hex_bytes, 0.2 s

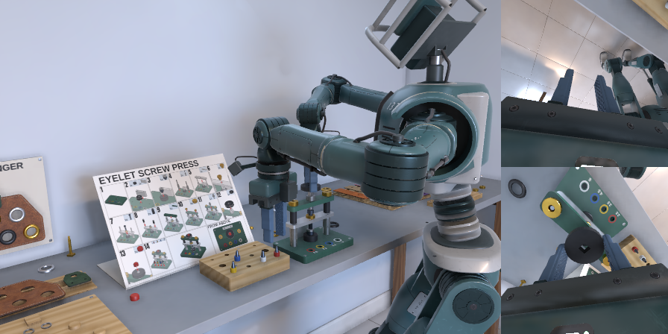R 166 350 1284, 1 100 0, 10 0 -99, 56. L 41 342 885, 0 100 1, 59 -1 81, 35. Base. Camera 540, -1 22 98, 100 3 0

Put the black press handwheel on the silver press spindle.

8007FD83B800800800947800800800800800800AED800800800
